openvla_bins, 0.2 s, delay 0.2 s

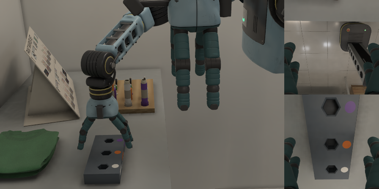R -100 128 1036, 5 93 37, 100 -3 -4, 112, tips 19 -66 131, 19 66 131, -19 66 131, -19 -66 131. L 72 -18 538, 4 93 37, 2 -37 93, 112, tips 19 66 131, 19 -66 131, -19 -66 131, -19 66 131. Base. Camera 560, -4 -93 -37

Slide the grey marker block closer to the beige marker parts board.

129 135 130 128 128 128 255 128 128 128 128 128 128 128 128 128 128 128 128 128 128 128 128 128 128 255 128 128 128 128 128 128 128 128 128 128 128 128 128 128 128
